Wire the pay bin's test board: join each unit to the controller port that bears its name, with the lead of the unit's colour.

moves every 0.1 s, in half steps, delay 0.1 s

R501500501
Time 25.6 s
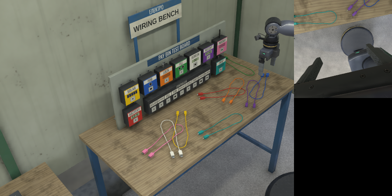C536 R632729610501600500570499571110e712668584

B501503499
B505509498
B510518496
B515527494
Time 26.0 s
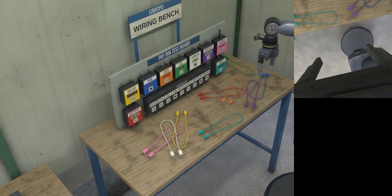C536 R628729610500600500570500571110e708668583

B519535492
B523542491
B526548490
B529553488
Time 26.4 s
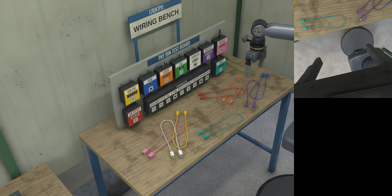C536 R613729607501600500572500569110e695668579

B531556487
B533558487
B533559487
B532559487
